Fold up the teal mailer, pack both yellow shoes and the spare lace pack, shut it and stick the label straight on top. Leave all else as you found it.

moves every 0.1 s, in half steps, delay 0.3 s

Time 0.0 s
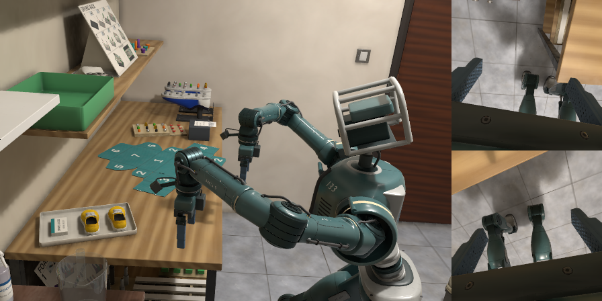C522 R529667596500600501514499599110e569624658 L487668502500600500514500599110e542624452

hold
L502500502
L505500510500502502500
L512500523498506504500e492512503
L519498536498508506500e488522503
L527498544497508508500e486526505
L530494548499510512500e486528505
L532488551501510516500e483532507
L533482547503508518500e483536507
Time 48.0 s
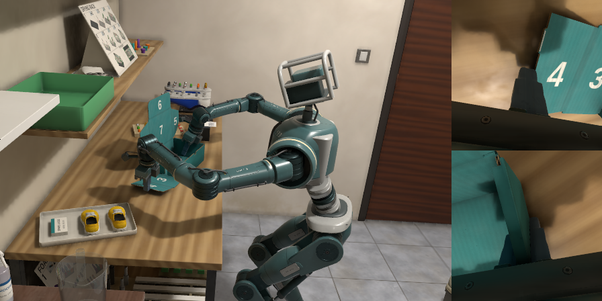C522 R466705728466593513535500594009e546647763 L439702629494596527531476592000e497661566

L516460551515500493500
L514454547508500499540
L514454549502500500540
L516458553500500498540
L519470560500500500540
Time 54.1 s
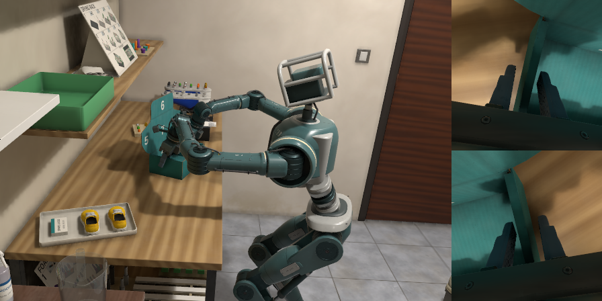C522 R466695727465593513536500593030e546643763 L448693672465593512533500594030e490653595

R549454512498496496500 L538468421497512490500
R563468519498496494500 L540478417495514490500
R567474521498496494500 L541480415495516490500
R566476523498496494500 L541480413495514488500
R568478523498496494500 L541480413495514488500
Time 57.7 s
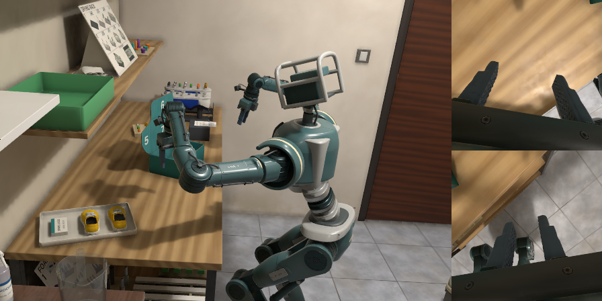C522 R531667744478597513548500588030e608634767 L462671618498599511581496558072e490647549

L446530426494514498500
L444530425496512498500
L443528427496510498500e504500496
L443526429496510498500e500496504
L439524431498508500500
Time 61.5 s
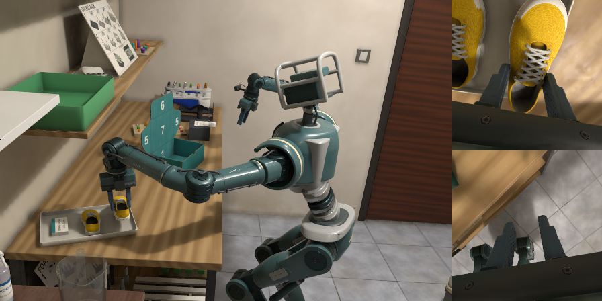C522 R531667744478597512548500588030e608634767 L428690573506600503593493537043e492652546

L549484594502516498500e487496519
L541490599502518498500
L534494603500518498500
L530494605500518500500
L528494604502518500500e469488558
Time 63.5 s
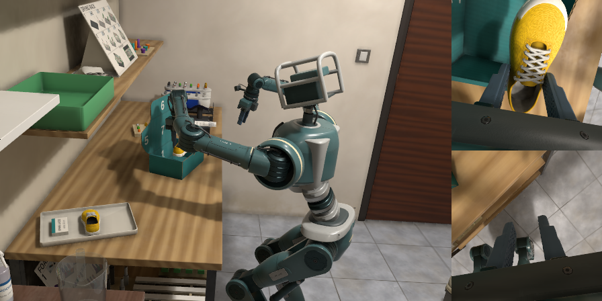C522 R531667744478597513548500588030e608634767 L466678683507600497595492471043e481640611

hold
hold
L502534498
L504568496500498500500
L502576496
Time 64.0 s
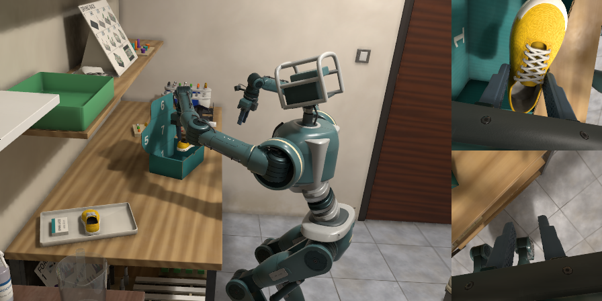C522 R531667744478597513548500588030e608635767 L469677693506600498594493465043e486638624

L502566498
L500556500
L500550500
L500538500
L500528500500500500512
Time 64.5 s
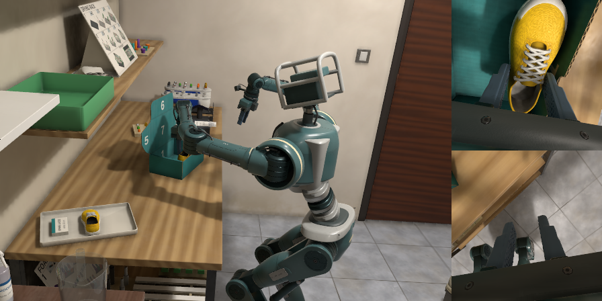C522 R531667744478597512548500588030e608635767 L470694693506600498594493466043e484647622

L502516500
hold
hold
hold
hold
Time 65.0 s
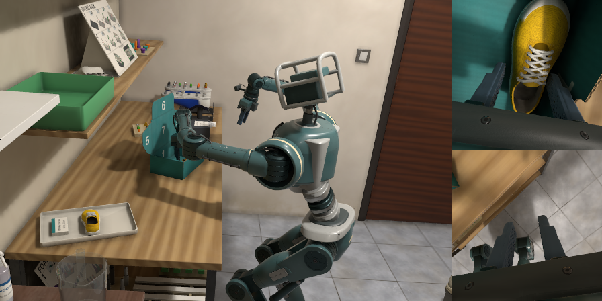C522 R531667744478597512548500588030e608635767 L470702693506600498594493466055e484652621

L500472500e500478500
L498440500
L500418500
L498412494500500500516
L486422469500494502500
L472444442500490504500
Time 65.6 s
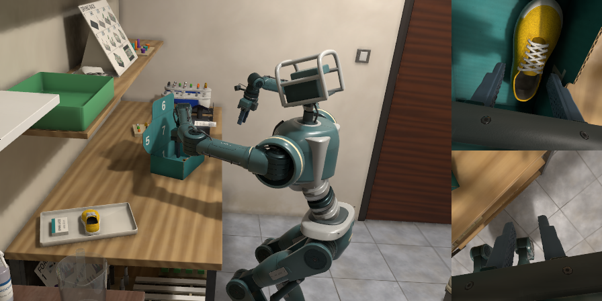C522 R531667744478597513548500588030e609633767 L470693693506600498594493466055e484648622

L464474421499486508500e480482422
L459494409499484510500
L459502405499484508500
L459502407499484508500
L459504407499484508500
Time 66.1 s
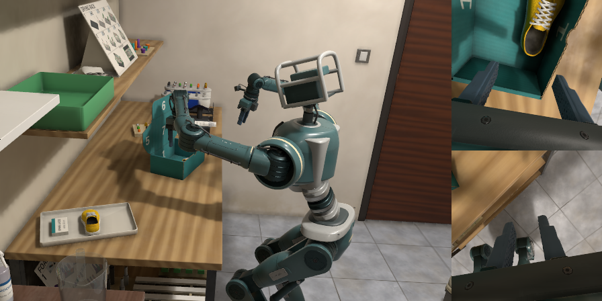C522 R531667744478597512548500588030e609634767 L464678679501600498597498474071e481639611

L457502406499484508500
L457502404499484508500e506498416
L459502407499486508500
L459502407499486510500
L459502407499484510500
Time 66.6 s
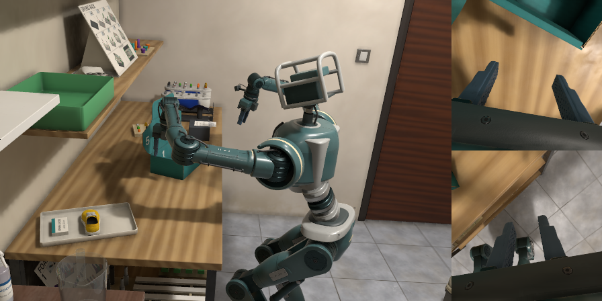C522 R531667744478597512548500588030e608634767 L452679652494600498599506490071e478641587

L459502407499484508500
L459502405499484508500
L459502405499484508500
L459502407499484510500e526500444
L457502406499484510500
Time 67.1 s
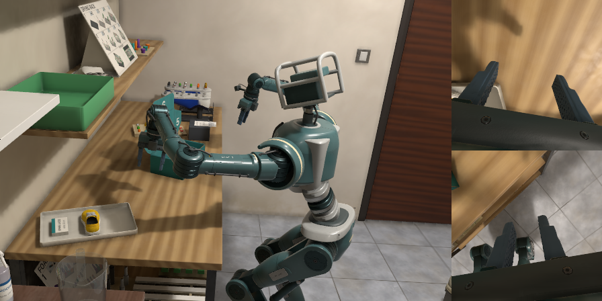C522 R531667744478597512548500588030e608635767 L440679626485599497599515504071e482643566

L459502407499484508500
L459502405499484508500
L457502406499484510500
L455506408499484510500
L451512410499486510500
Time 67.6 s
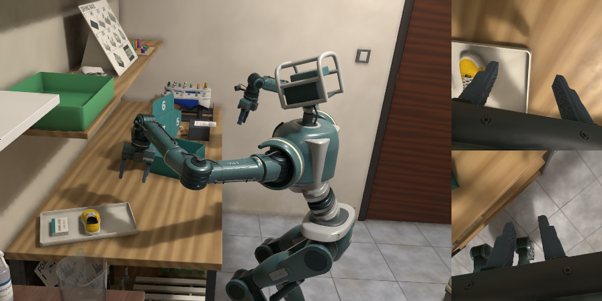C522 R531667744478597512548500588030e608634767 L429680599478597494595523520071e489644550

L444518415497486508500
L440524421497486508500
L437532427497488508500e491500509
L439534433498490506500
L461520461500494504500
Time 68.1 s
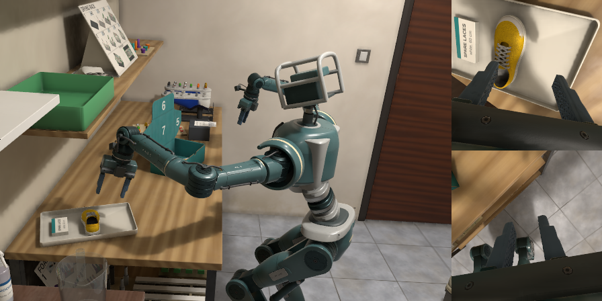C522 R531667744478597512548500588030e608634767 L415683574471595489589531533071e494647544

hold
hold
hold
hold
hold
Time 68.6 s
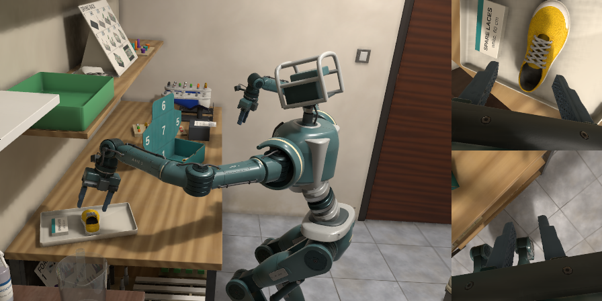C522 R531667744478597512548500588030e608634767 L405689563469594487586534538071e492648546

L500524500
L500546498
L500546498
L500536500
L500530502
L502528500
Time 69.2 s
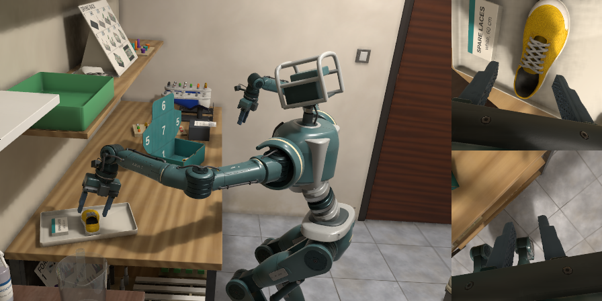C522 R531667744478597512548500588030e608634767 L405695563469594486586534538071e492649546

L500518500
L500506500
hold
hold
L500500500500500500460
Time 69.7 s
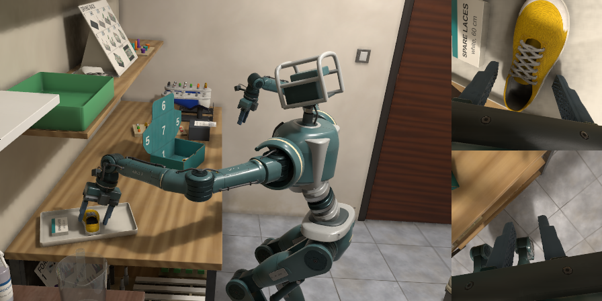C522 R531667744478597512548500588030e608634767 L405702563469594486586534538071e493652545

L500500500500500500460
L500500500500500500463
hold
hold
hold
hold
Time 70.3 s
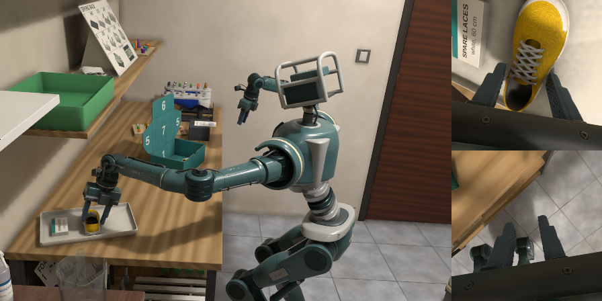C522 R531667744478597512548500588030e608634767 L405702563469594486586534538049e493652545

hold
L502460504500502500500
L509422511
L530418530500504500500
L548438552500508500500
L555456566500512500500e513486485
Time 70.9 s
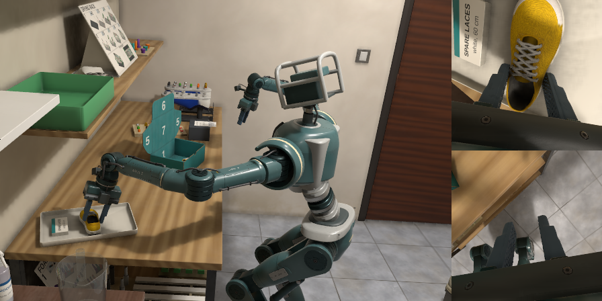C522 R531667744478597513548500588030e608634767 L405698563469594487586534537044e493651545

L556468575500512500500e507486492
L552478582500512498500
L545486590500514498500
L537492595500516500500
L533496597500516500500
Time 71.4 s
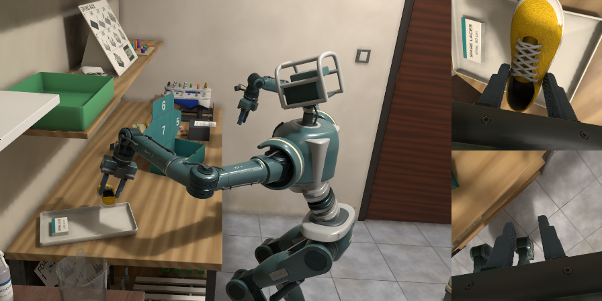C522 R531667744478597512548500588030e608634767 L417682578467594489589535530044e495647542

L533498597500516498500
L533498597500516498500e475492540
L533498597502516500500e477486542
L531498597502516500500
L531498597500516500500
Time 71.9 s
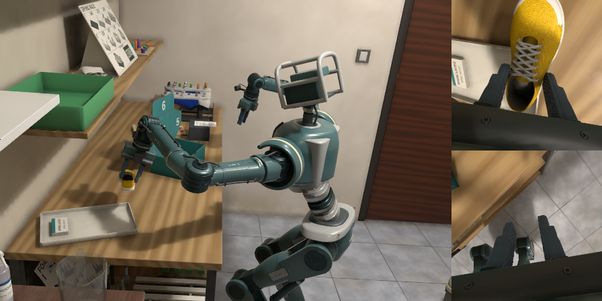C522 R531667744478597513548500588030e608634767 L428679604466594493592534517044e490645549

L531496597500514500500
L533496597500516500500
L533498597502516500500
L531498597502516500500e483490569
L531498597500516500500e486486573
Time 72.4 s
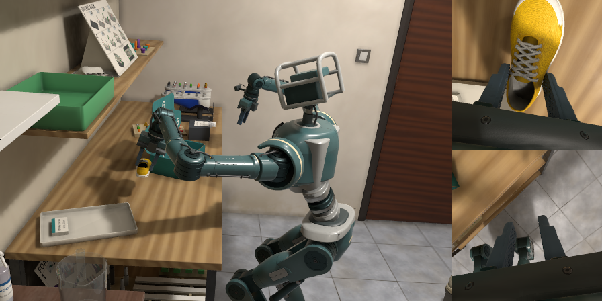C522 R531667744478597513548500588030e608635767 L436679631466594498594534503044e483643564

L531496597500516500500e490488575
L533498595500516500500
L533496595502516500500
L531496597502514500500
L531498597500514500500
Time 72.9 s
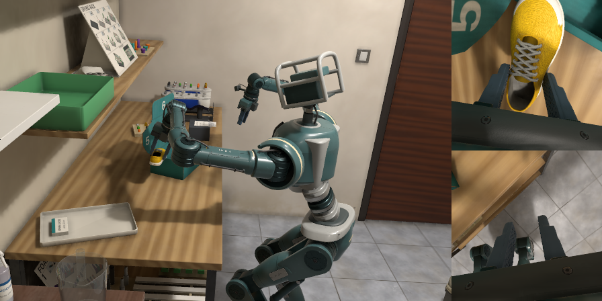C522 R531667744478597513548500588030e608634767 L445678658466594504593534488044e479640584

L533498597500516502500
L533498595502516502500e518492580
L529498589502514500500e522490574
L518496554500510500500
L507498517
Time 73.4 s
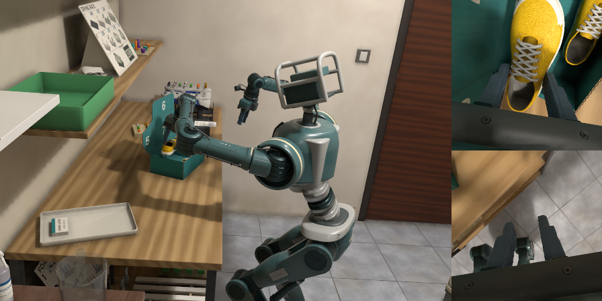C522 R531667744478597513548500588030e608634767 L454678685467594508591534475044e480640607

L498498500502500500500
hold
L498506500
L484532505
L471558508
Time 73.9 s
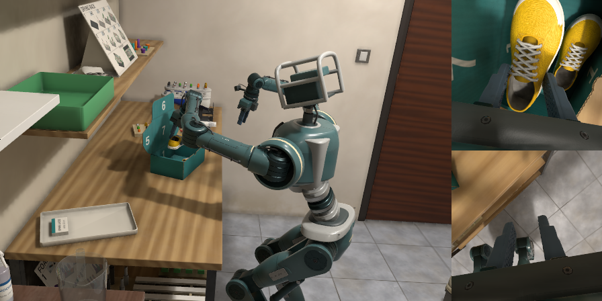C522 R531667744478597513548500588030e608634767 L458677697468594511588534468044e483638618

L479568506
L494564502
L500556500
L500548500
L500538498
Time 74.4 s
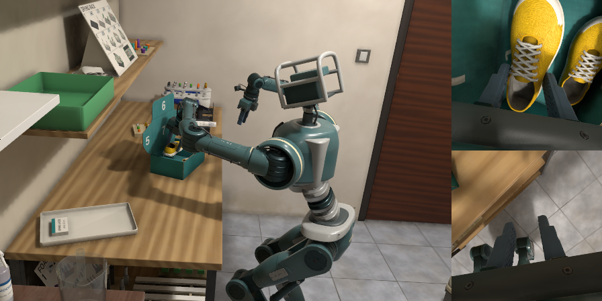C522 R531667744478597512548500588030e608634767 L454688699468594511589534469044e483644619

L500530498500500500511
L500516500
hold
hold
hold
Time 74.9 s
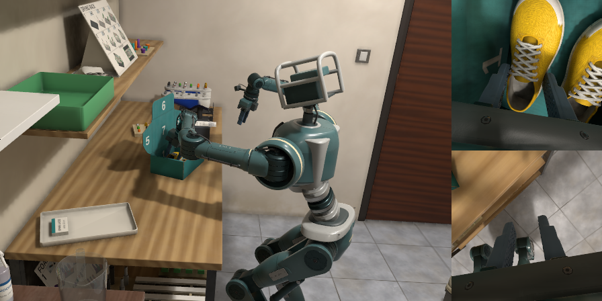C522 R531667744478597512548500588030e608634767 L454700698468594511589534469044e482651618

hold
L500472500e500480498
Re500500500 L502440500e502464500
L508418495e502456496
L513412485500498500510e501456488
L505420458504488498500
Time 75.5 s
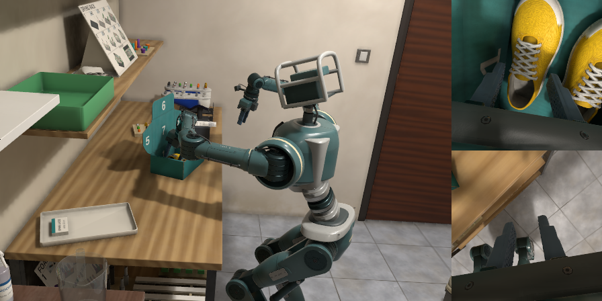C522 R531667744478597512548500588030e609634767 L454699698468594511589534468055e482649618

L493446429508478497500
L481474408510470495500
L475488402510468495500
L474496400508468495500
L474496400510466495500e497502408
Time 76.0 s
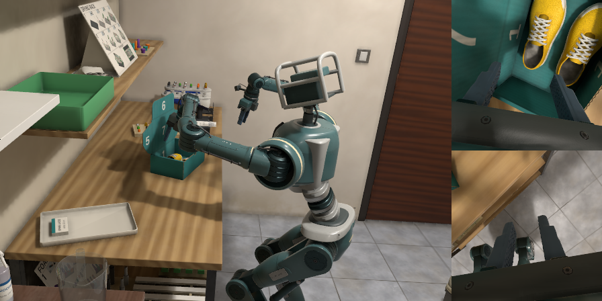C522 R531667744478597512548500588030e608634767 L455678689468594512591534478065e481640609

L474494400510466495500
L474494398510468495500
L472496400510466495500
L467496401510464497500
L463500403512462499500
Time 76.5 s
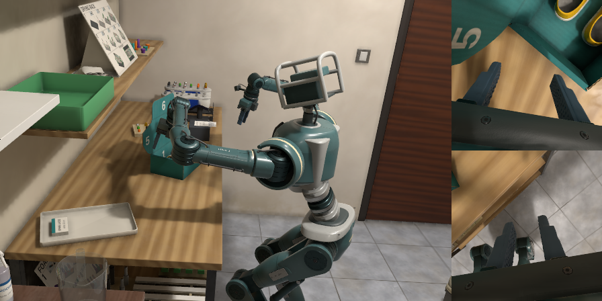C522 R531667744478597512548500588030e608634767 L448676661468594512595530511065e479641583

L461502403514458501540e528508424
L453504404516454503540e529506432
L449506408515452507540
L443510411515448509535
L440510413517446509500
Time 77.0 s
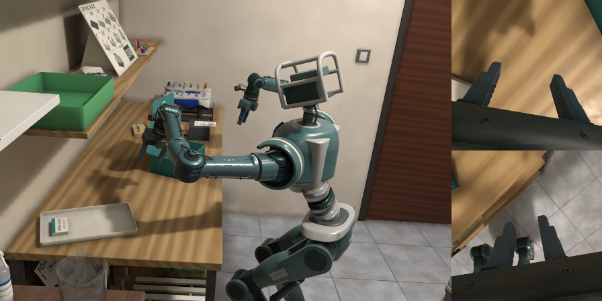C522 R531667744478597512548500588030e608634767 L439675633466593512584525548065e484644560

L438512413517444511500
L436514415517442513500
L434514417517442513500
L436514415517444513500e511504485
L436516415515448513500e507502490
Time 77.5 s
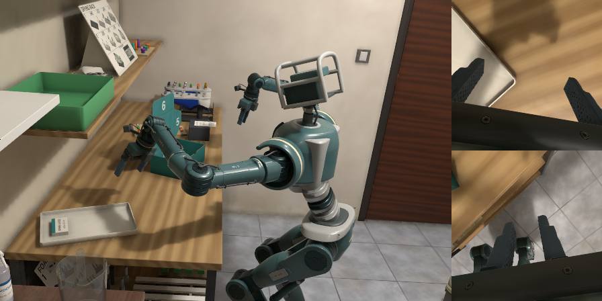C522 R531667744478597512548500588030e608634767 L423678608454588506548519586109e492648547

L434516417513452511500e502506498
L432520419509458511500e495504508
L432524423507466511500
L432524425505472510500
L432528425501476508500
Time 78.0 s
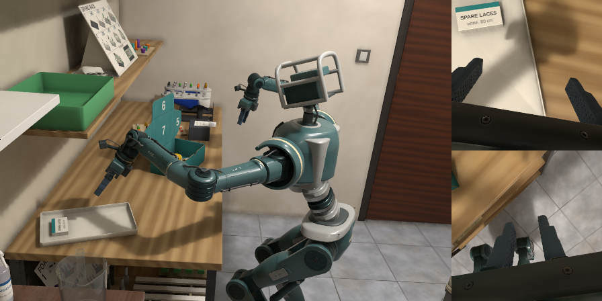C522 R531667744478597512548500588030e608634767 L405682584444582492496507600109e494650543

L429528426499478508500
L435526433501480508500
L461516461502488506500
L487504489
hold
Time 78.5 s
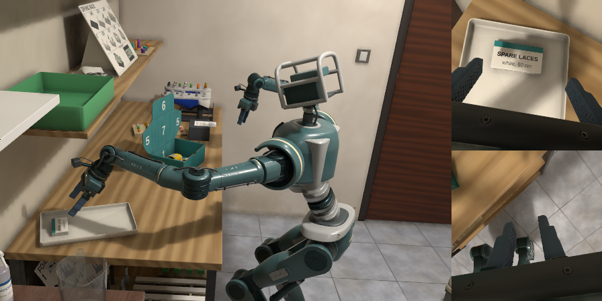C522 R531667744478597513548500588030e608634767 L386689562441578479468501595109e489653550

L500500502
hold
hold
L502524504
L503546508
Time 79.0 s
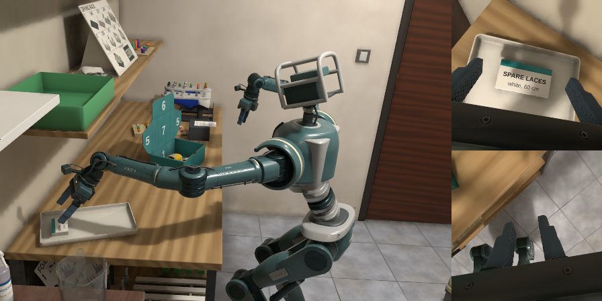C522 R531667744478597513548500588030e608634767 L381691557440577477463499593109e487654554

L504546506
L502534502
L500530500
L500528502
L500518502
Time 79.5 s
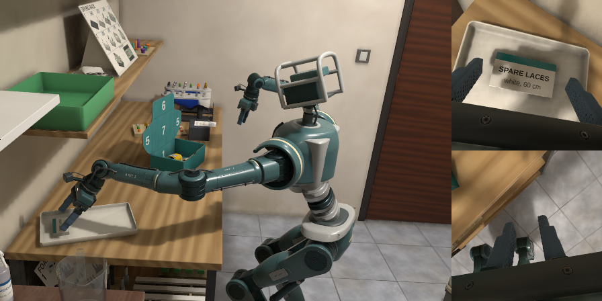C522 R531667744478597512548500588030e608634767 L381700558440577477463500593109e487656554

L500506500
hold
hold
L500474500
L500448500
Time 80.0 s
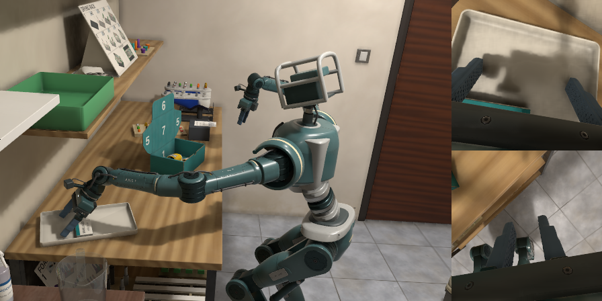C522 R531667744478597512548500588030e608634767 L381704558440577477463500593109e487658554

L500438500e498470498
L500446500
L500468500
L500490500
hold
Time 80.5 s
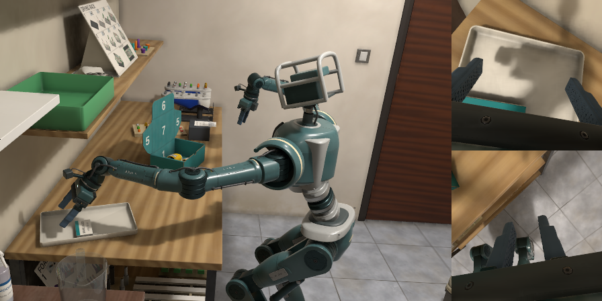C522 R531667744478597513548500588030e608634767 L381694558440577477463500593109e487655554

hold
L537500489500500500497
L570502477
L556500480
hold
L502502502
